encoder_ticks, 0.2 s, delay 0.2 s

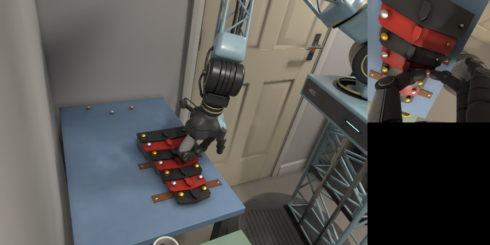R joints 32 51 52 128 -82 46 -136, 573 61 44, 10 -13 -99, -80 -61 0, 6, tips 0 -17 158, 30 95 176, 0 12 160, -30 96 176. Torso joints 525. Camera 743 665 555, -17 -83 -54, -99 13 11
2415,2624,2643,3508,1113,2575,500,6,0,-17,158,30,95,176,0,12,160,-30,96,176,525

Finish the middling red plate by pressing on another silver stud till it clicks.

2406,2636,2630,3504,1097,2572,512,0,0,2,146,30,95,176,0,-17,139,-30,96,175,524
